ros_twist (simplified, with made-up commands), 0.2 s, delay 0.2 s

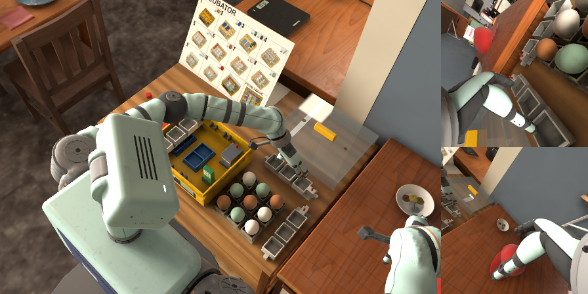R 380 -413 1231, 0 0 -100, 100 0 0, 81, tips 13 -10 103, 18 89 104, 3 90 105. L 557 -67 898, 15 0 -99, 4 100 0, 81, tips 12 10 103, 18 -88 104, 4 -90 105. Base. Camera -65 -332 1999, 40 37 -84, 67 -74 0

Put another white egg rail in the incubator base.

right_twist: {linear: {x: 0.000, y: 0.000, z: 0.000}, angular: {x: 0.00, y: 0.00, z: 0.00}}
right_gripper: {position: 0.081}
right_thumb: {thumb_x: 0.000, thumb_y: 0.000, thumb_z: 0.000}
right_index: {index_x: 0.000, index_y: 0.000, index_z: 0.000}
right_middle: {middle_x: 0.000, middle_y: 0.000, middle_z: 0.000}
left_twist: {linear: {x: 0.002, y: 0.001, z: -0.056}, angular: {x: 0.00, y: 0.00, z: 0.00}}
left_gripper: {position: 0.081}
left_thumb: {thumb_x: 0.000, thumb_y: -0.005, thumb_z: 0.002}
left_index: {index_x: 0.000, index_y: 0.015, index_z: 0.003}
left_middle: {middle_x: 0.000, middle_y: 0.006, middle_z: -0.001}
cmd_vel: {linear: {x: 0.000, y: 0.000}, angular: {z: 0.00}}
